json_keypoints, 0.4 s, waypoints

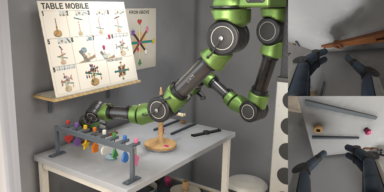R 607 -301 871, 50 31 -81, -30 94 17, 46, tips 0 -33 146, 12 30 147, -12 31 147. L 796 151 810, 30 -75 -59, 84 50 -21, 43, tips 0 30 146, 12 -29 146, -12 -30 147. Base. Camera -534 1478 1405, 60 -77 -22, -79 -62 0
{"right": {"points": [547.1, -337.7, 968.0, 617.3, -331.6, 865.4, 597.2, -269.6, 876.6], "thumb": [0.0, -32.5, 146.0], "index": [11.5, 30.3, 146.7], "middle": [-11.5, 31.2, 146.7]}, "left": {"points": [759.1, 241.6, 879.8, 822.0, 167.0, 803.1, 769.3, 135.7, 816.0], "thumb": [0.0, 30.4, 145.6], "index": [11.5, -29.2, 146.5], "middle": [-11.5, -29.5, 146.6]}, "base": [0.0, 0.0, 0.000]}

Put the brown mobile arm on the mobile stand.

{"right": {"points": [547.0, -337.8, 968.0, 617.3, -331.8, 865.5, 597.1, -269.6, 876.8], "thumb": [0.0, -32.9, 145.9], "index": [11.5, 30.1, 146.7], "middle": [-11.5, 30.9, 146.6]}, "left": {"points": [767.4, 223.9, 848.7, 829.9, 149.0, 771.9, 776.9, 117.5, 785.4], "index": [11.5, -28.7, 146.7], "middle": [-11.5, -29.8, 146.5]}}
